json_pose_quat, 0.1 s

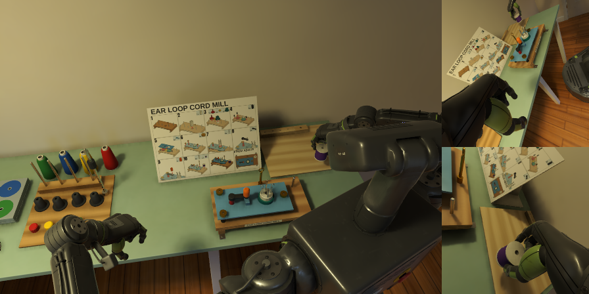R 432 -325 876, 0 0 -100, 89 46 0, 27, tips 15 18 125, 15 75 125, 6 45 63, -10 43 56, -22 41 51. L 331 431 996, -1 -1 -100, -40 92 0, 25, tips 15 -19 125, 15 -74 125, 7 -44 74, -10 -40 66, -21 -39 60. Base. Camera -144 405 1770, 63 -32 -71, -48 -88 -3
{"right": {"position": [0.432, -0.325, 0.876], "rotation": [0.000, 0.519, 0.855, 0.001], "gripper": 0.027, "thumb": [0.015, 0.018, 0.125], "index": [0.015, 0.075, 0.125], "middle": [0.006, 0.045, 0.063], "ring": [-0.010, 0.043, 0.056], "little": [-0.022, 0.041, 0.051]}, "left": {"position": [0.331, 0.431, 0.996], "rotation": [0.005, 0.206, -0.979, 0.002], "gripper": 0.025, "thumb": [0.015, -0.019, 0.125], "index": [0.015, -0.074, 0.125], "middle": [0.007, -0.044, 0.074], "ring": [-0.010, -0.040, 0.066], "little": [-0.021, -0.039, 0.060]}, "base": [0.000, 0.000, 0.000]}

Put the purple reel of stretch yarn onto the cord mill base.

{"right": {"position": [0.419, -0.278, 0.893], "rotation": [0.000, 0.492, 0.871, 0.005], "gripper": 0.012, "thumb": [0.016, 0.036, 0.121], "index": [0.017, 0.057, 0.122], "middle": [0.006, 0.044, 0.063], "ring": [-0.010, 0.042, 0.056], "little": [-0.021, 0.041, 0.051]}, "left": {"position": [0.331, 0.431, 0.997], "thumb": [0.015, -0.019, 0.124], "ring": [-0.010, -0.040, 0.065], "little": [-0.022, -0.039, 0.059]}}
